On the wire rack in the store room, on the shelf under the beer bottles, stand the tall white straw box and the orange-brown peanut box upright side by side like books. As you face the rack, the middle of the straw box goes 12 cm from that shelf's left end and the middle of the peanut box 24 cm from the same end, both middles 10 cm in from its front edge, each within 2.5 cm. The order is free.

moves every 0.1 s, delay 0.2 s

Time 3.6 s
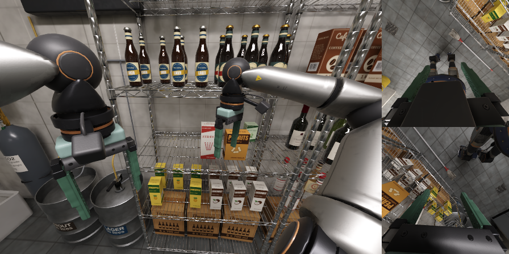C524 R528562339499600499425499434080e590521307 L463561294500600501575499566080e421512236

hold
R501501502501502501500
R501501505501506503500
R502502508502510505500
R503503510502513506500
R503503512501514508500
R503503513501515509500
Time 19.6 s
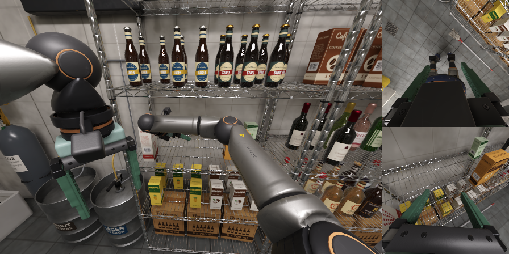C524 R494582399552561559576498435080e530545338 L463560294500600501575499566080e421512236

R541502515499518502500
R541501512500519502500
R541500509500518503500
R539499507500516503500
R538499505500515502500
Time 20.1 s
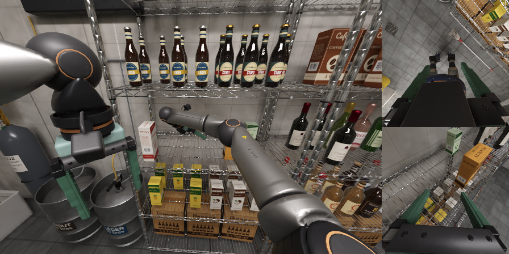C524 R517584407566565536548499412080e532547339 L463560294500600501575499566080e421512236

R532500503500511501500
R525500502500507501500
R516500501500504501500
R507500500
R502500500
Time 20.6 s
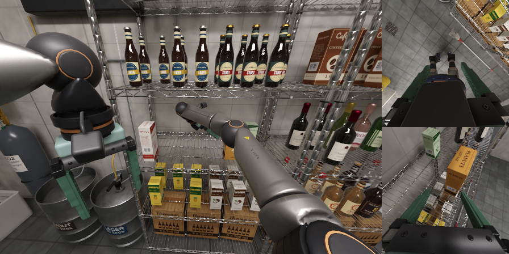C524 R534584409570568521528500404080e535548339 L463560294500600501575499566080e421512236

hold
hold
R508505499500502500500
R516510497500504500500
R521514496500505500500
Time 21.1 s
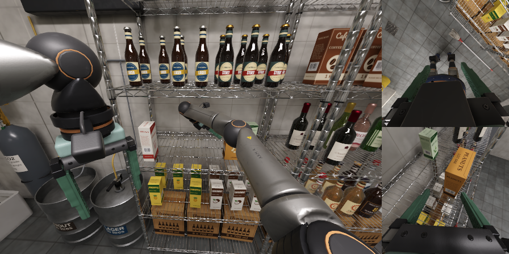C524 R536584409570568520528500404080e537548340 L463560294500600501575499566080e421512236

R524516495500506500500
R528513496500507500500
R531509498500507500500
R532507499500508500500
R531506498500507500500
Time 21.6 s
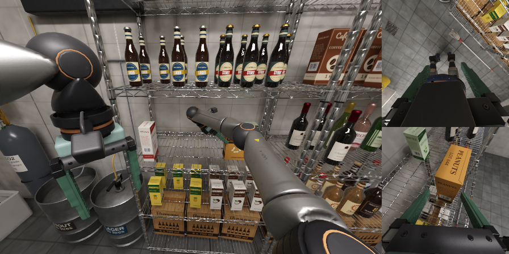C524 R549591407572568512517500401080e546551340 L463560294500600501575499566080e421512236

R526505499500506500500
R518504500500504500500
R509502500
hold
R500500499
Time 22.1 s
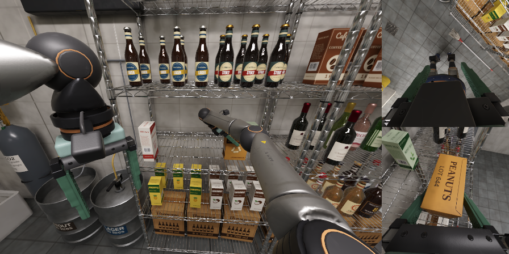C524 R563594406573568504506500400080e550553340 L463560294500600501575499566080e421512236

R500500499500500500495
R500500500
R500500500500501500495
R500500500
R500500500500500500495
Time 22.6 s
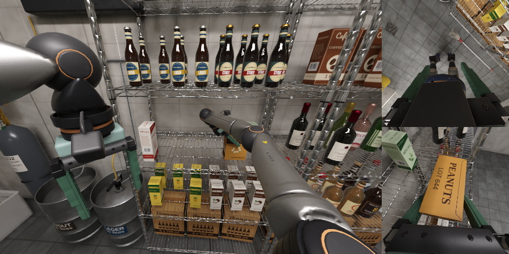C524 R563594406573568504506500400071e550553340 L463560294500600501575499566080e421512236

hold
R500500500500500500495
hold
R500500501500499500495
hold
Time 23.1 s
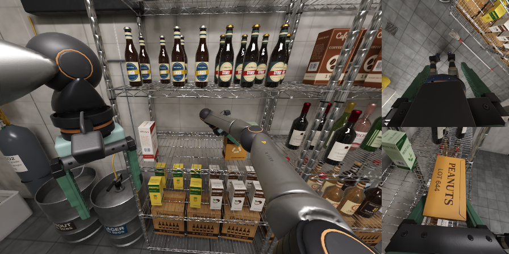C524 R563594406573568503505500400062e550553340 L463560294500600501575499566080e421512236

R500500501501500500495
hold
hold
R500496501
R500492501
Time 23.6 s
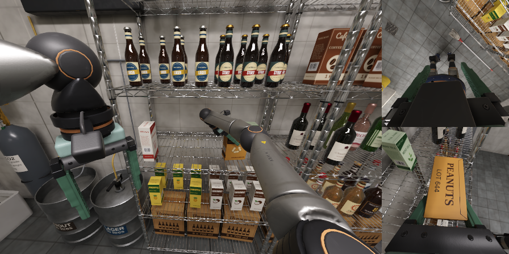C524 R563594406573568503505499400059e550553340 L463560294500600501575499566080e421512236

R500488500
R499487499
R499490499
hold
hold
